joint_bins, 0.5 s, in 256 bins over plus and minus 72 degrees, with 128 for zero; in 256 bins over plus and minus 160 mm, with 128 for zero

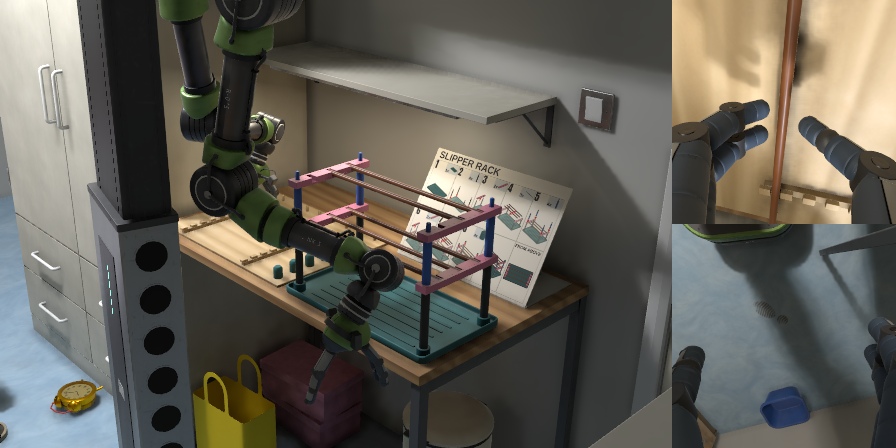R joints 53 -20 97 -31 -102 -52, 152 -407 80, 0 0 -100, 100 0 0, 126, tips 0 -75 146, 12 74 147, -12 74 147. L joints 42 6 72 -14 -105 -28, 353 486 72, 17 4 -98, -95 -25 -17, 23, tips 0 21 146, 12 -20 147, -12 -20 147. Torso joints 839. Base. Camera -502 -1652 1007, 42 82 -39, 89 -45 0

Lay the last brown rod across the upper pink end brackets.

128 128 128 128 128 128 255 128 128 128 128 128 128 128 128 128 127 132 114 129 137 131 40 128 125 128 128 131 128 128 130 128 128 128 128 128
